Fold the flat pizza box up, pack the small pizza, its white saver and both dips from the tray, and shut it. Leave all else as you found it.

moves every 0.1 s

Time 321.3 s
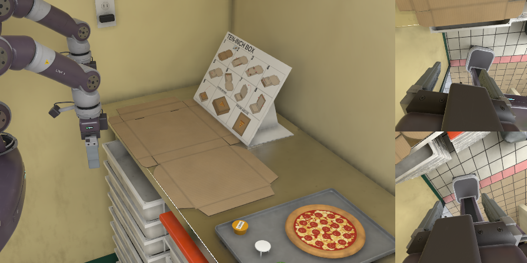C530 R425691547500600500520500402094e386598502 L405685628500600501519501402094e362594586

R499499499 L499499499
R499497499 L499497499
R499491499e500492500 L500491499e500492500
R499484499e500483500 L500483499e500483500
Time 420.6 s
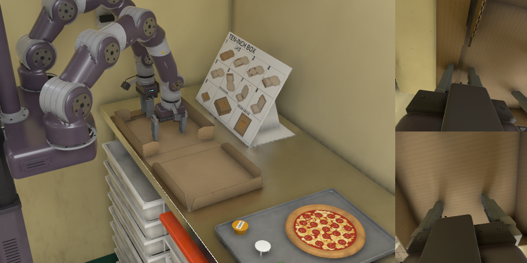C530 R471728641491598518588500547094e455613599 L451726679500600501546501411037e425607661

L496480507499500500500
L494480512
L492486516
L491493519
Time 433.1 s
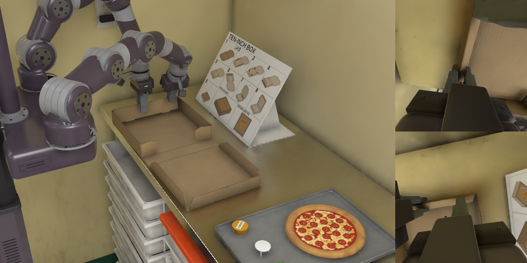C530 R470715687479589541588500547000e453634609 L446720676501600500547500412019e422601659

R501511499 L497507502
L497506502
R501511499 L497506502500500501490
hold
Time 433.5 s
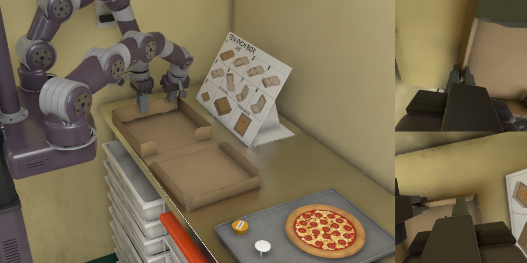C530 R470715687478588542588500547000e454634609 L446720676501600500547500412014e421601659

L498506501500500501493
L498506501500500501493
L498506500500500501494
L498506500500500501494
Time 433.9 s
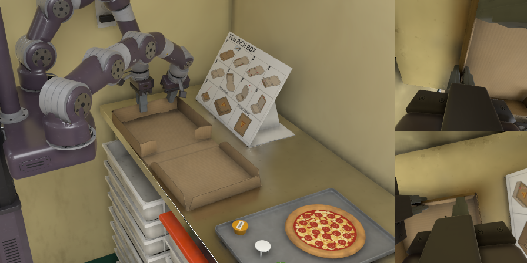C530 R470716687478588542588500547000e454634609 L446720677501600501547500412012e421601659

hold
hold
hold
hold
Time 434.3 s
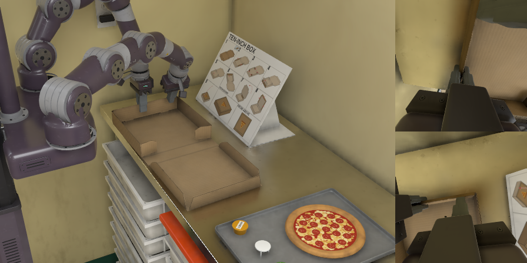C530 R470716687478588541588500547000e454634609 L446720677501600501547500412010e421601659

R500510500
hold
hold
R500510499 L499505499500500501510
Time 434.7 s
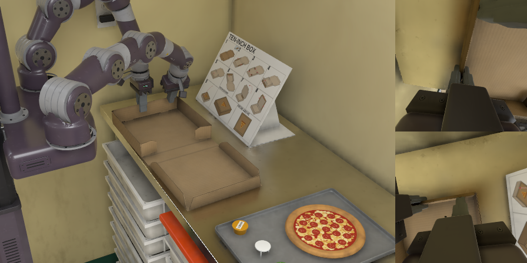C530 R471716687478588541588500547000e454634609 L446720677501600501547501412010e421601659

R501510498 L499505498500500501507
L500506500
L500506501500500500496
L500507501
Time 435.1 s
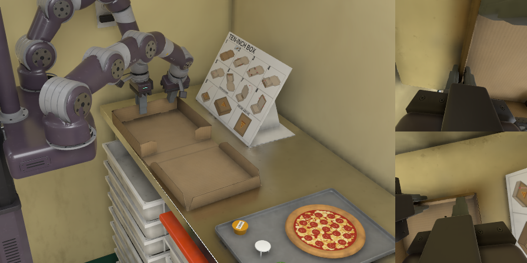C530 R471716687478588542588500547000e454634609 L445722676500600501547500412016e422602660

L501507501500500500492
hold
hold
hold
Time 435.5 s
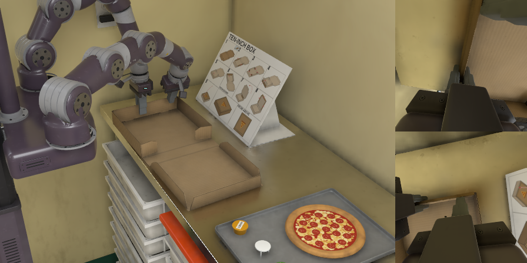C530 R471716686478588542588500547000e454634609 L445723676500600500547500412013e422603660

hold
hold
L501504500
L501504501502500501500
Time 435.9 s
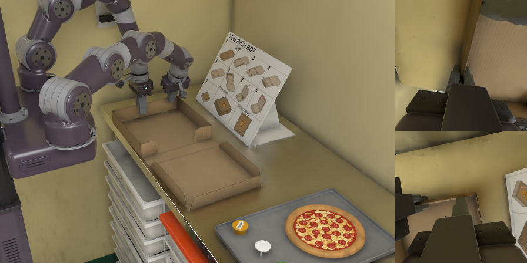C530 R471716686478588542588500547000e454634609 L445723677500600501547500412013e422603660

L500503501506500503500
R501509498 L500503501509500505492
L500504501509500505500
L500505501509501506507
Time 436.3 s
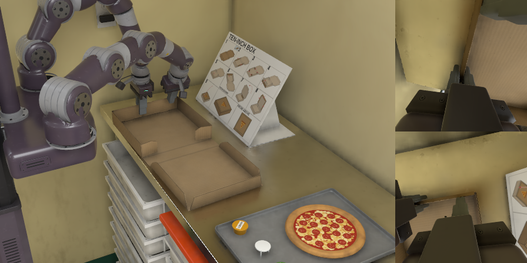C530 R471716686478588541588500547000e454634609 L445723677495599510547511412013e424603657

L499506502511501507500
R500508498 L499507502509500505507
R500508498 L500507501505500503504
L500507501502500502504
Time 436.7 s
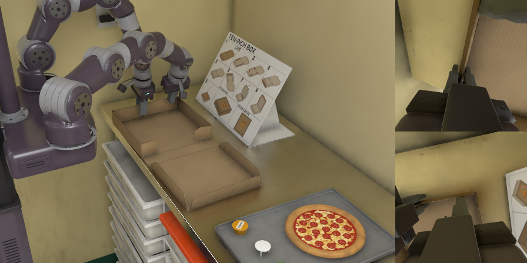C530 R471716686478588542588500547000e454634609 L445723678491598519546521414017e425605653

hold
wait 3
R500510498
R500512498 L500507500
R500514497
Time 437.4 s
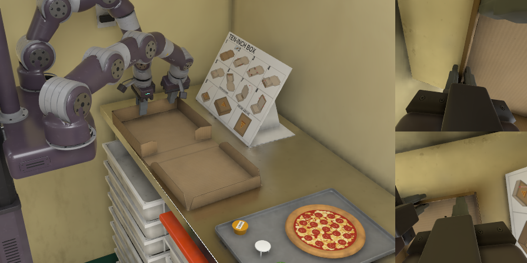C530 R471716686478588542588499547000e454634609 L445723678491598519546521414017e425605653

R500516497
L500508500
L500508500501500501507
hold
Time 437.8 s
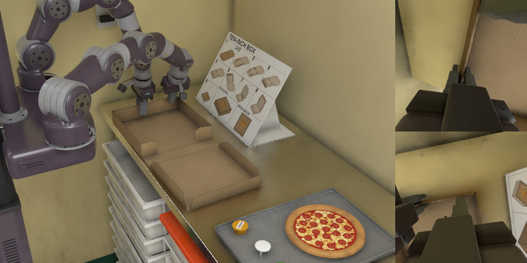C530 R471716686478588543588499547000e454634609 L445723678491598519546521414017e425605653

hold
R500516497 L500508500
hold
hold
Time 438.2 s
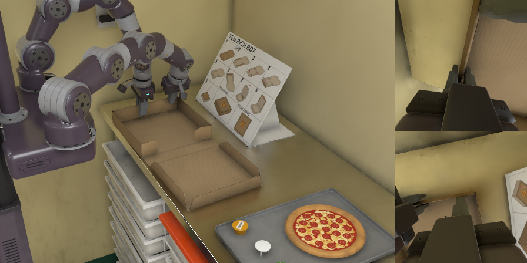C530 R471716686478588543588499547000e454634609 L445723678491598520546522414018e425605653

L500508500501500501510
R500517497
L502501501
L502498501
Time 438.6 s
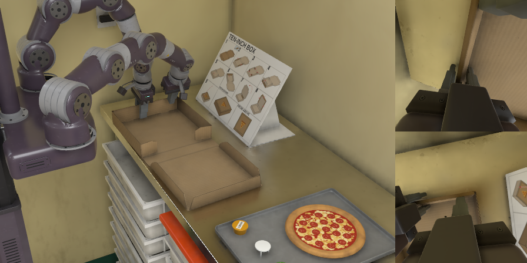C530 R471716686478587543588499547000e454634608 L445725677490597520546523414028e426607652

L502498501
R500517497 L502497501
L501497501500500500509
L501497501
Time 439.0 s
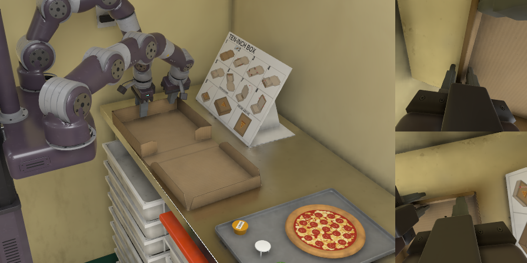C530 R471716686478587543588499547000e454635608 L445723677490597521546523414036e425605652

R500516497 L502497501500500500506
R500512497
R500506497 L501500500
R499500498
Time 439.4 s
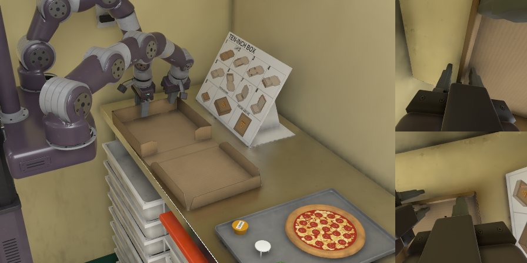C530 R471716686478588542588500547000e454634609 L445723678490597521546523414042e425605652

R499495499
R499491500 L499499499
L498499499500500500500
R498498498
